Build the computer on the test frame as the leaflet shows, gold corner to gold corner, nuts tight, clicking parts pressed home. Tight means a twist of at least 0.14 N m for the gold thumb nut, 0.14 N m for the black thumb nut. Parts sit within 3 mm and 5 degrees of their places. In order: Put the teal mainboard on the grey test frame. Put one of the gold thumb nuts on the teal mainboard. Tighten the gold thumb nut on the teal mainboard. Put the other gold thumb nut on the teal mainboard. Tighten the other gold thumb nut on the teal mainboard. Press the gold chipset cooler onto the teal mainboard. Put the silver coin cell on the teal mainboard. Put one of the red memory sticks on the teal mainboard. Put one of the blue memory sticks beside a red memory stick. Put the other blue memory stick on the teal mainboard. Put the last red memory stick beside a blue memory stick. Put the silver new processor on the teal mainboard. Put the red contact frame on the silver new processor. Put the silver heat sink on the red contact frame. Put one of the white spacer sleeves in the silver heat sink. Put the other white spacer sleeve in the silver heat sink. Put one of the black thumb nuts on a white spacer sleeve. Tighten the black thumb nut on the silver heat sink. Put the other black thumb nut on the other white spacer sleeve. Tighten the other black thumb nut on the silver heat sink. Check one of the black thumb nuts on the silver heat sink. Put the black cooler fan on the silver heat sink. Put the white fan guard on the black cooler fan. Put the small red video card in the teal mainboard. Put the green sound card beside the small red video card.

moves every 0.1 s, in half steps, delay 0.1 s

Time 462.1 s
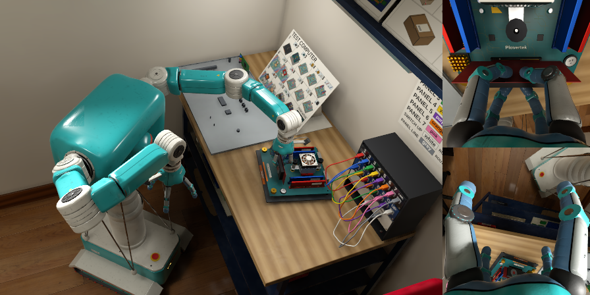C547 R476768452500600500518500598126t500427623i572500623m500572623r428500623e425722402 L574806520501600500577499436019t500516622i516500622m500483622r483500622e530758577

L499516501i479500488m500521488r521500488
L499508501
L499500501
L499492501
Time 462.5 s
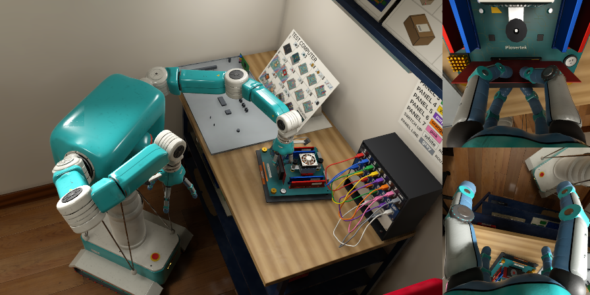C547 R477768452500600500518500598126t500427623i572500623m500572623r428500623e425723402 L574806520500600500577500436019t500516622i516500622m500483621r483500622e530758577

L499488501
hold
hold
Lt500489494i484500491m500517491r517500491
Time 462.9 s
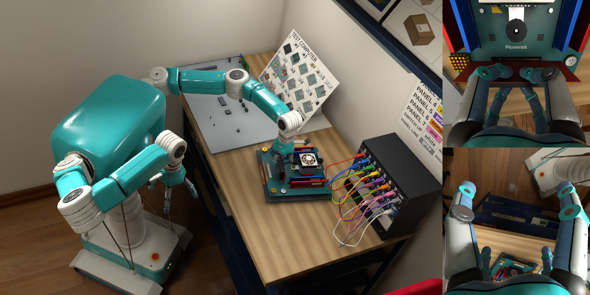C547 R477768452500600500518500598126t500427623i572500623m500572623r428500623e425723402 L574806520500600501577501436020t500516622i516500622m500483622r483500622e530757577

Lt500496498i494500497m500506497r506500497
Lt500501500i501500500m500499500r499500500
Lt500502500i502500500m500498500r498500500
L497492500t500503500i503500500m500497500r497500500
